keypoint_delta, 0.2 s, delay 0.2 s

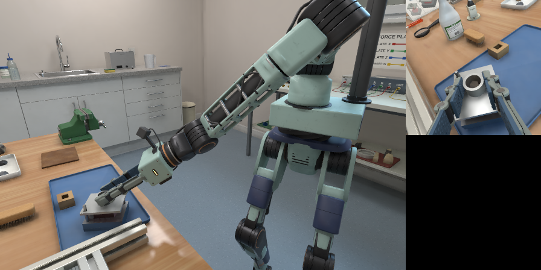R -248 361 538, -86 51 -8, -9 0 100, 35. Camera 447, -1 36 93, 100 2 0

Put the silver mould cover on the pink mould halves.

R500500500501500487499500513
